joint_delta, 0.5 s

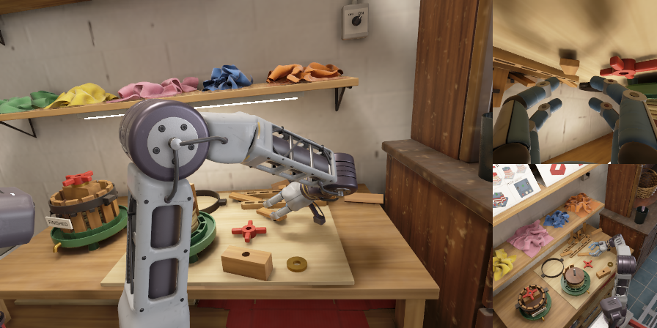R joints 53 6 114 59 76 145, 696 -210 87, 63 54 -56, -70 70 -12, 43, tips 19 -29 147, 18 30 146, -18 29 146, -18 -29 147. Torso joints 14. Base. Camera -54 -240 458, 94 14 -31, 11 -99 -11

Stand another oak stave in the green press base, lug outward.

R514534500513501542501t500499500i500500500m500500500r500500500 B500500500
